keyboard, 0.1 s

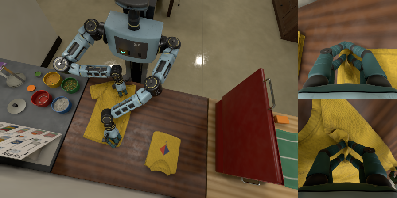R -95 965 428, 13 96 -23, 47 -26 -84, 0, tips 18 -8 131, 19 7 132, -19 2 130, -19 -13 130. L -122 961 78, 14 79 -60, -94 30 18, 0, tips 19 3 132, 19 -7 133, -19 -9 133, -19 8 132. Base. Camera 1783, 9 92 38, 99 -10 0

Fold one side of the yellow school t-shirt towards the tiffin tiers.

R> f2 L> f1
